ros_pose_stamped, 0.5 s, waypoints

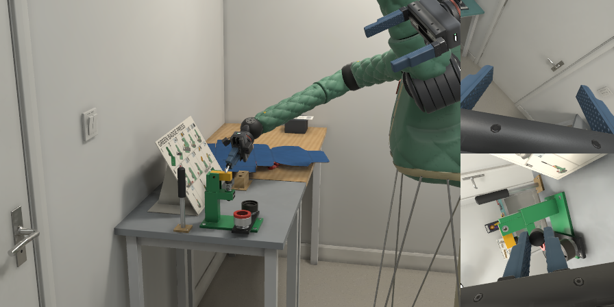R 733 -238 156, 22 88 -43, -8 -42 -90, 19. L 219 760 705, 88 25 -40, 41 -82 40, 110. Base. Camera 235 1937 842, 21 -94 -28, -98 -22 -1
right_pose: {position: {x: 0.7331, y: -0.2377, z: 0.1557}, orientation: {x: -0.840, y: 0.091, z: -0.073, w: 0.530}}
right_gripper: {position: 0.0186}
left_pose: {position: {x: 0.2192, y: 0.7600, z: 0.7050}, orientation: {x: 0.782, y: 0.299, z: 0.544, w: 0.051}}
left_gripper: {position: 0.1100}
base: {forward: 0.0000, left: 0.0000, turn_left: 0.000}

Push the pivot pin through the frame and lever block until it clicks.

right_pose: {position: {x: 0.7323, y: -0.1290, z: 0.1745}, orientation: {x: -0.704, y: 0.063, z: -0.063, w: 0.705}}
right_gripper: {position: 0.0000}
left_pose: {position: {x: 0.2191, y: 0.7610, z: 0.7044}, orientation: {x: 0.782, y: 0.299, z: 0.544, w: 0.051}}
